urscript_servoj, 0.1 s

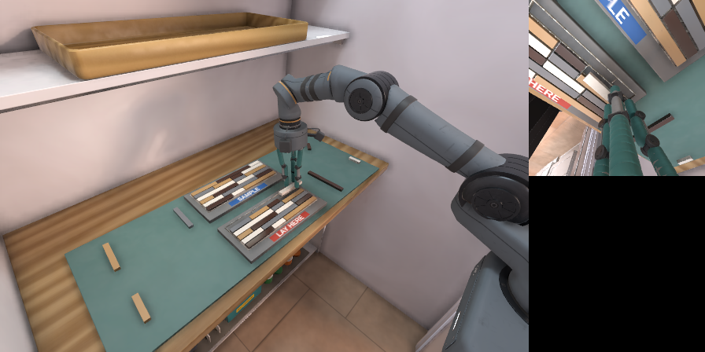R joints 30 -28 66 47 -29 91 -114, 656 -101 65, -15 -2 -99, 99 -7 -15, 24. Torso joints 750. Camera 256 472 612, 54 -58 -61, -71 -70 4
servoj([0.5186, -0.4865, 1.1471, 0.8170, -0.4996, 1.5882, -1.9978])
rq_move(207)
set_torso([0.750])

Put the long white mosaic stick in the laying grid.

servoj([0.5202, -0.5000, 1.1552, 0.8250, -0.4949, 1.5663, -2.0103])
rq_move(218)
